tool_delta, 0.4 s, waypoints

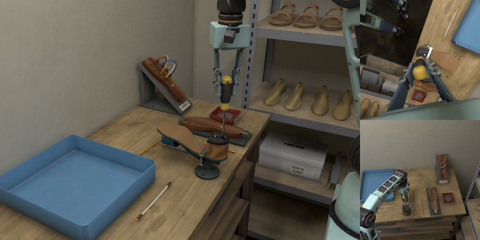R 132 348 892, 1 100 1, -99 1 -13, 30. Base. Camera 657, 0 45 89, 100 0 0

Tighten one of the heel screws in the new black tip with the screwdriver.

R501501503500500508491
